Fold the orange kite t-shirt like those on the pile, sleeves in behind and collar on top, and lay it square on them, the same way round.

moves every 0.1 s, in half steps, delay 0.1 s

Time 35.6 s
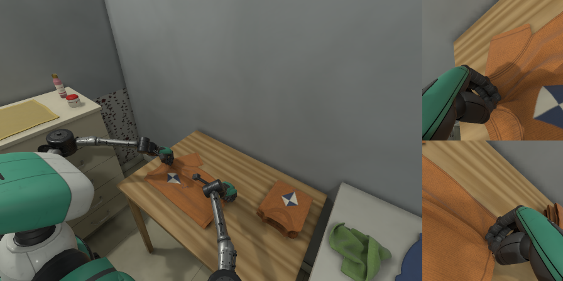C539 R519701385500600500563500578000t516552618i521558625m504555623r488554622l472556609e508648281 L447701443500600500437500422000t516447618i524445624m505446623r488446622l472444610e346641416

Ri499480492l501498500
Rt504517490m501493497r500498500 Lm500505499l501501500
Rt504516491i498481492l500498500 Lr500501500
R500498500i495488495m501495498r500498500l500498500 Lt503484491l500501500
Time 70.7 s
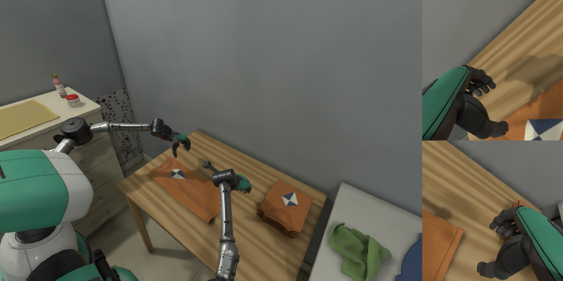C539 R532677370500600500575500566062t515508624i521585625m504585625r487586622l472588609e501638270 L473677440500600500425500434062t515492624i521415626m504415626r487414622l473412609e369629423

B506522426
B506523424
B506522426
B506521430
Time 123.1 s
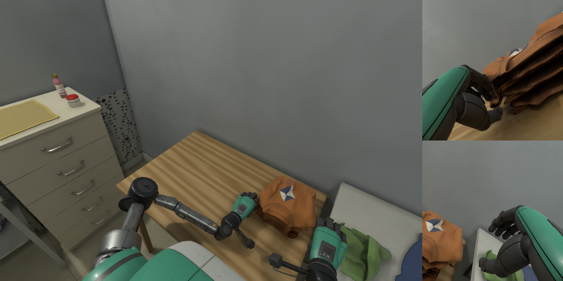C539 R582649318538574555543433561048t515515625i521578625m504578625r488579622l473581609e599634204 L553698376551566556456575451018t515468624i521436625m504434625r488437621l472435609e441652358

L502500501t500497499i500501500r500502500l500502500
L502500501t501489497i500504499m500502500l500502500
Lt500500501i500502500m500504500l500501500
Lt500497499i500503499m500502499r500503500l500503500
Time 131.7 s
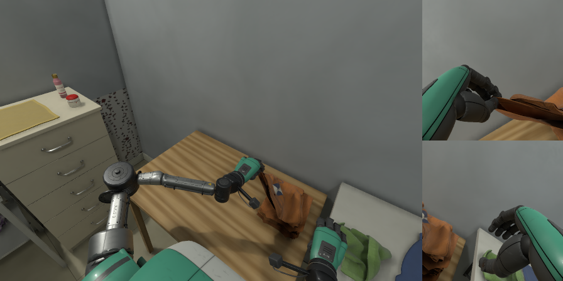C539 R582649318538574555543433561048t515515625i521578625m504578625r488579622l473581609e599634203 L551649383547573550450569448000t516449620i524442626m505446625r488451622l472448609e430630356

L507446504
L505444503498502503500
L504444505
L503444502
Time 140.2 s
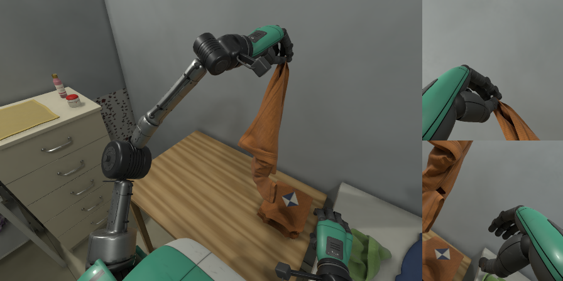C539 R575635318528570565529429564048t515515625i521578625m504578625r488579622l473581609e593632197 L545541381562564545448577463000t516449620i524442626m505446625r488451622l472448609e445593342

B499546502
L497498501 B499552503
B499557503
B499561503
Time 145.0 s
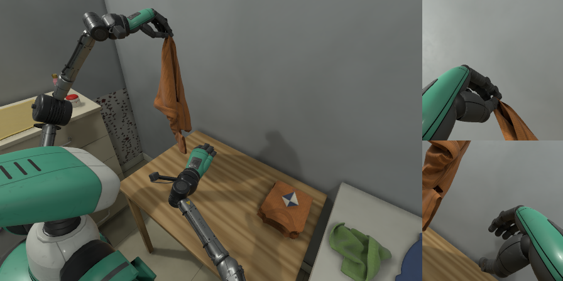C539 R496634384526571566526429565048t515515625i521578625m504578625r488579622l473581609e519632262 L464542445561564547449577461000t516449620i524442626m505446625r488451622l472448609e366592402

hold
hold
hold
hold
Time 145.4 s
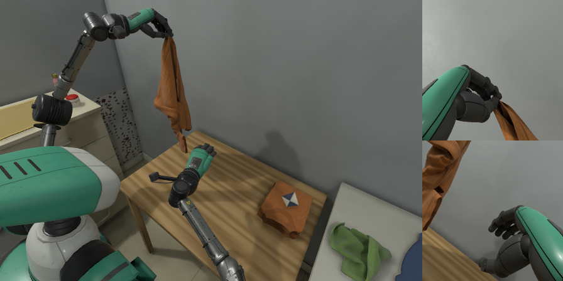C539 R496634384526571566526429565048t515515625i521578625m504578625r488579622l473581609e519632262 L464542445561564547449577461000t516449620i524442626m505446625r488451622l472448609e366592402

hold
hold
hold
hold
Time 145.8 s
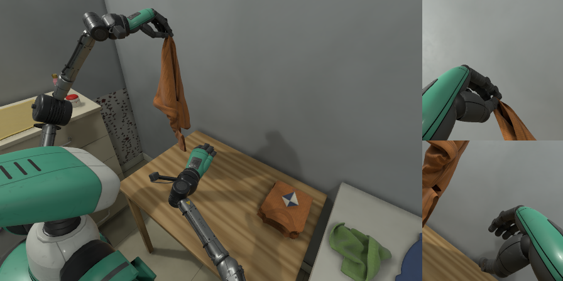C539 R496634384526571566526429565048t515515625i521578625m504578625r488579622l473581609e519632262 L464542445561564547449577461000t516449620i524442626m505446625r488451622l472448609e366592402

hold
hold
hold
hold
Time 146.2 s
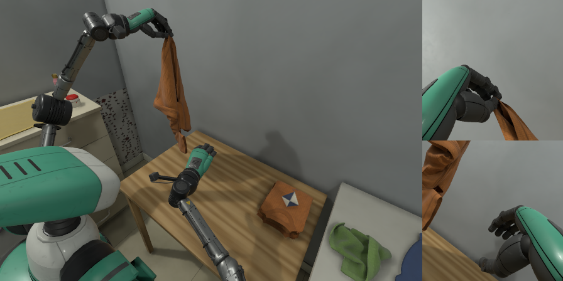C539 R496634384526571566526429565048t515515625i521578625m504578625r488579622l473581609e519632262 L464542445561564547449577461000t516449620i524442626m505446625r488451622l472448609e366592402

hold
hold
hold
hold
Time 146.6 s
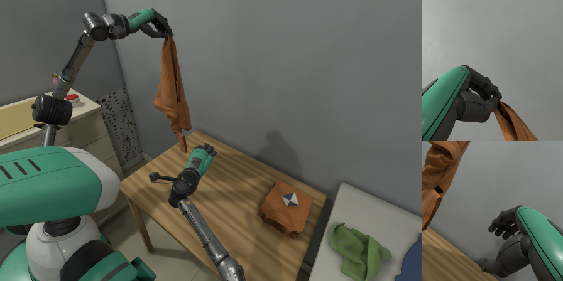C539 R496634384526571566526429565048t515515625i521578625m504578625r488579622l473581609e519632262 L464542445561564547449577461000t516449620i524442626m505446625r488451622l472448609e366592402

hold
hold
hold
hold
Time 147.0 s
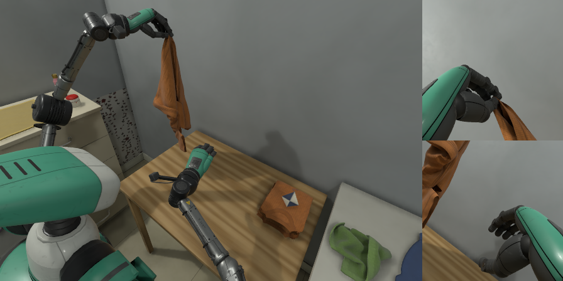C539 R496634384526571566526429565048t515515625i521578625m504578625r488579622l473581609e519632262 L464542445561564547449577461000t516449620i524442626m505446625r488451622l472448609e366592402

hold
hold
hold
hold
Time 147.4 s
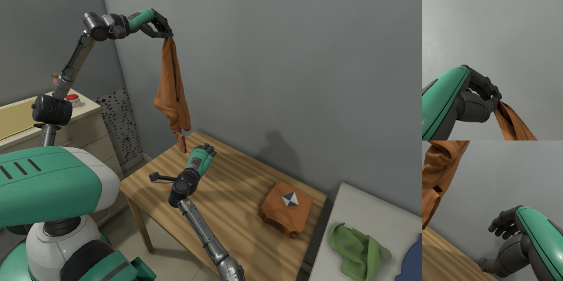C539 R496634384526571566526429565048t515515625i521578625m504578625r488579622l473581609e519632262 L464542445561564547449577461000t516449620i524442626m505446625r488451622l472448609e366592402

hold
hold
hold
hold
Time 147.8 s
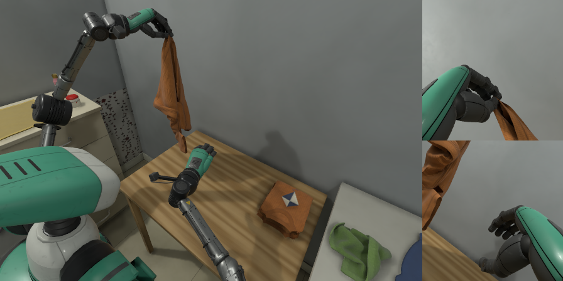C539 R496634384526571566526429565048t515515625i521578625m504578625r488579622l473581609e519632262 L464542445561564547449577461000t516449620i524442626m505446625r488451622l472448609e366592402

hold
hold
hold
hold
R527504472497500501500 L517504486500494500500
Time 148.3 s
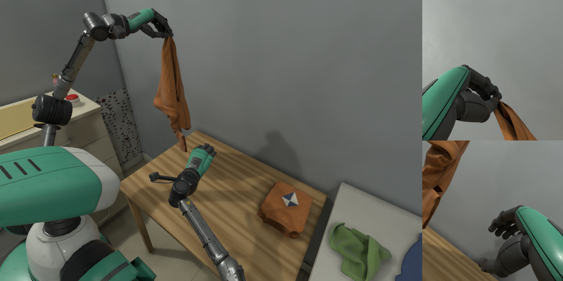C539 R496634384526571566526429565048t515515625i521578625m504578625r488579622l473581609e519632262 L464542445561564547449577461000t516449620i524442626m505446625r488451622l472448609e366592402

R556510444494502503500 L533508473500488500500
R568512430491502504500 L544508462500486500500
R565512433491502504500 L543508464500484500500
R558512441491502504500 L537514470500484500500
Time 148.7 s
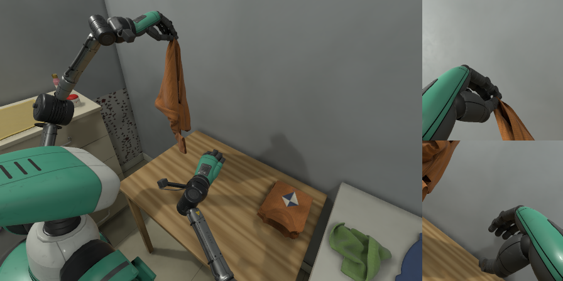C539 R507637372525574562529433569048t515515625i521578625m504578625r488579622l473581609e513637245 L470543440557564552453577457000t516449620i524442626m505446625r488451622l472448609e371590398

R554512448491502504500 L535516474500484500500e535494487
R550510452491502504500 L535514474500484500500
R545510456491502504500 L538514473500486500500
R538510464491502504500 L536516472500486500500
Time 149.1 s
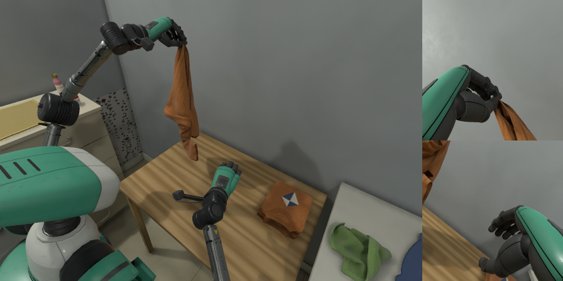C539 R517639363524578558531438572048t515515625i521578625m504578625r488579622l473581609e508640236 L477546435551564557458577452000t516449620i524442626m505446625r488451622l472448609e376589396

R529512473490502501500 L534516471500484500500
R522510480492502502500 L535516474500486500500
R518510485494502503500 L535518474499486502500
R517510486494500503500 L535520474499486502500
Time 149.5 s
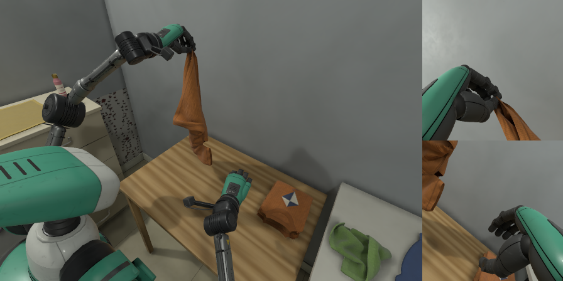C539 R524642356523582552534443575048t515515625i521578625m504578625r488579622l473581609e504641231 L486550429544564563464577447000t516449620i524442626m505446625r488451622l472448609e386587390

R516512488494500503500 L537520470500488500500
R513512489494500503500 L539522471500488500500
R512512491494500503500 L539524471500488500500
R512512491495500502500 L536524472502486501500
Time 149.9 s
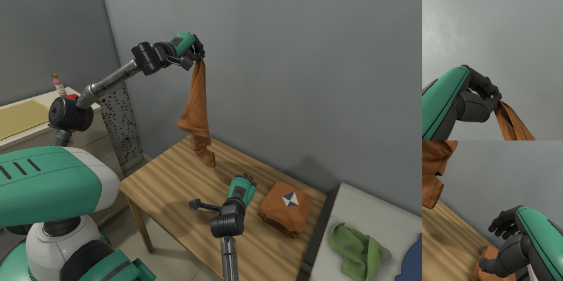C539 R527645353521585548535447578048t515515625i521578625m504578625r488579622l473581609e504642230 L492554424538565566468576444000t516449620i524442626m505446624r488451622l472448609e393587385

R512510491495500502500 L533524473500486500500
R509510491494500503500 L532524475500488500500
R508508493494500503500 L529524477500488500500
R506506497494500503500 L524526481500486500500
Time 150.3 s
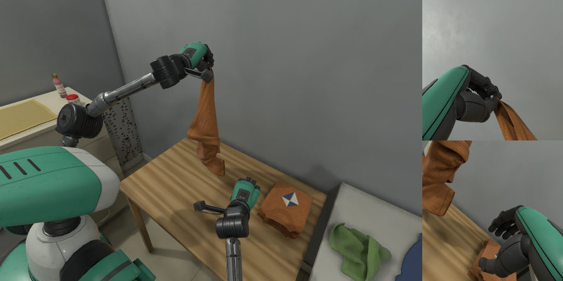C539 R530647351519588544536452580048t515515625i521578625m504578625r488579622l473581609e504642230 L501560418531564570474576441000t516449620i524442626m505447624r488451622l472448609e405590376

R506504497495500502500 L522528485500486500500
R504504497495500502500 L516530488500488500500
R501502498494500503500 L508532493500488500500
L502532501500486500500
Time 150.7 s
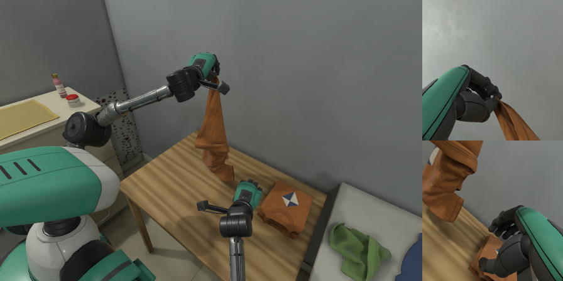C539 R531649350518590541537456582048t515515625i521578625m504578625r488579622l473581609e504641231 L504565415525564572479576439000t516449620i524442626m505447624r488451622l472448609e410592372

L497534505499484502500
L491536511497484501500
L488540514497484501500e508520518
L482542520497484501500
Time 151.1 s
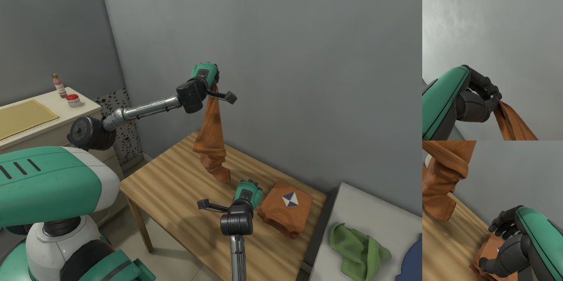C539 R531649350517591539537458583048t515515625i521578625m504578625r488579622l473581609e505641231 L503574416516565574487576436000t516449620i525442626m505447624r488451622l472448609e414596373

L479546525497484501500
L476544528497484501500
L477546526497484501500
L476546528497484501500
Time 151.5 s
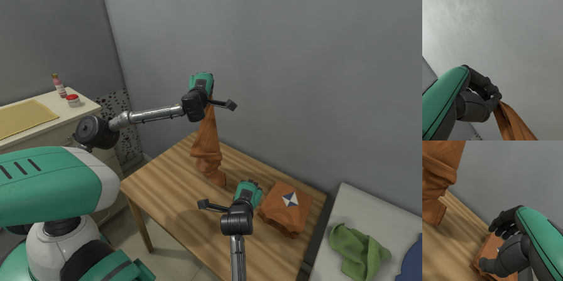C539 R531649350517591539537458583048t515515625i521578625m504578625r488579622l473581609e505641231 L499584422507567574494575434000t516449620i525442626m505447624r488451622l472448609e413599379

L476548528497484501500
L476548528497484501500
L476546528497484501500
L477544526497484501500e496510516
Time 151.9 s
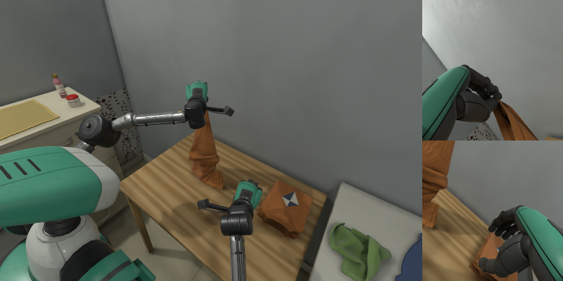C539 R531649350517591539537458583048t515515625i521578625m504578625r488579622l473581609e505641231 L493594427499568574501574432000t516449620i525442626m505447624r488451622l472448609e411602385

L477544526497486501500e491506516
L476544523497488501500e492506518
L475544525497488501500e493510521
L474544527498486499500e491512520
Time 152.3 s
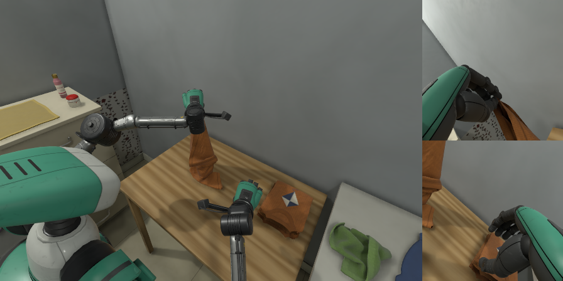C539 R531649350517591539537458583048t515515625i521578625m504578625r488579622l473581609e505641231 L489603432492569572507573432000t516449620i525442626m505447624r488451622l472448609e410603388

L475546525498488499500
L474546527497488501500
L472546526497488501500
L471546527498486499500
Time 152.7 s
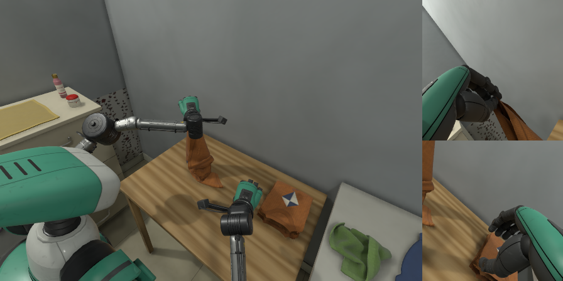C539 R531649350517591539537458583048t515515625i521578625m504578625r488579622l473581609e505641231 L482614438485570570514572432000t516449620i525442626m505447624r488451622l472448609e407607394

L472542526498488499500
L482526515497492501500
hold
hold
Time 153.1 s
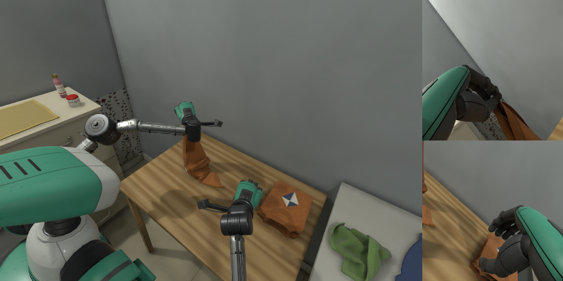C539 R531649350517591539537458583048t515515625i521578625m504578625r488579622l473581609e505641231 L477621442481571568519571432000t516449620i525442626m505447624r488451622l472448609e406610397

hold
L500498500
hold
R499500502 L499500502
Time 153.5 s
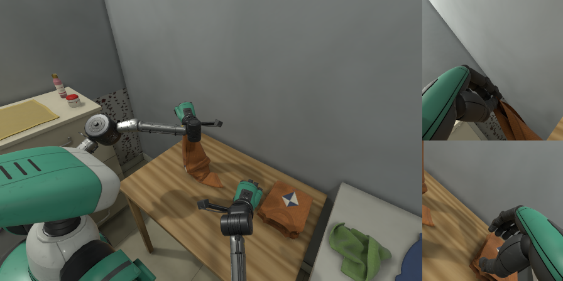C539 R531649350517591539537458583048t515515625i521578625m504578625r488579622l473581609e505641231 L477621442480571568519571432000t516449620i525442626m505447624r488451622l472448609e406610397

L498498503
hold
hold
L500500500
